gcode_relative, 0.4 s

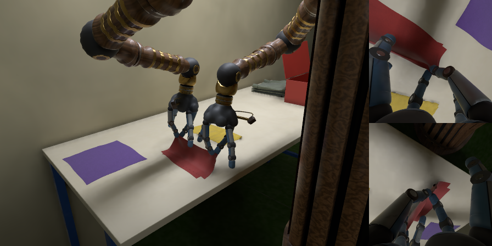R 374 -74 74, 6 19 -98, 31 93 20, 0, tips 0 -10 180, 116 0 177, 0 8 180, -116 0 177. L 587 -89 75, 7 19 -98, 33 92 20, 0, tips 0 11 181, 116 0 177, 1 -7 181, -116 0 177. Base. Camera -215 594 533, 70 -62 -36, -68 -74 -4

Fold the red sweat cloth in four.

T1 G91 G1 X-2.6 Y-29.5 Z-24.3 A5.5 B-1.7 C0.0 S0.0
T2 G91 G1 X-2.0 Y-28.2 Z-24.4 A5.5 B-1.8 C0.1 S0.0
